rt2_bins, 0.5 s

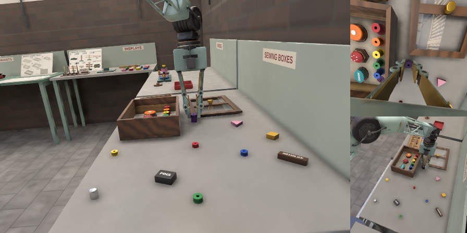R 811 -565 44, -9 0 -100, -1 -100 0, 24. Base. Camera -100 -518 328, 95 3 -31, 0 -100 -9

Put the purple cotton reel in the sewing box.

0 128 128 136 128 128 128 234 128 128 128
